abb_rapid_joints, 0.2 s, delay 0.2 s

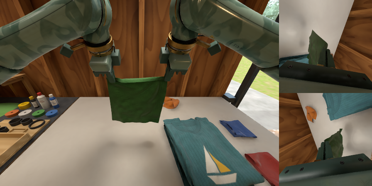R joints 121 26 -72 96 131 -132 26, 541 -106 1203, 50 1 -87, -87 0 -50, 3. L joints 121 26 -72 97 131 -132 27, 540 103 1198, 50 0 -87, 87 0 50, 3. Torso joints 267. Base. Head 0 29. Camera 187 0 1329, 88 0 -48, 0 -100 0
T_ROB_R: MoveAbsJ [121.4,26.2,-71.8,96.0,131.5,-131.8,26.0], vmax, fine, tool0;
T_ROB_R: g_MoveTo 2.6;
T_ROB_L: MoveAbsJ [120.9,25.7,-72.2,96.6,130.9,-131.9,27.0], vmax, fine, tool0;
T_ROB_L: g_MoveTo 3.0;
Set_torso [266.8];
Set_base [0.0,0.0,0.0];
Set_head [0.0,28.7];

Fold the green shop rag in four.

T_ROB_R: MoveAbsJ [121.3,26.3,-71.8,96.1,131.4,-131.8,25.9], vmax, fine, tool0;
T_ROB_R: g_MoveTo 0.0;
T_ROB_L: MoveAbsJ [121.0,25.6,-72.2,96.5,130.9,-131.9,27.0], vmax, fine, tool0;
T_ROB_L: g_MoveTo 5.5;
Set_base [-17.4,91.7,0.0];
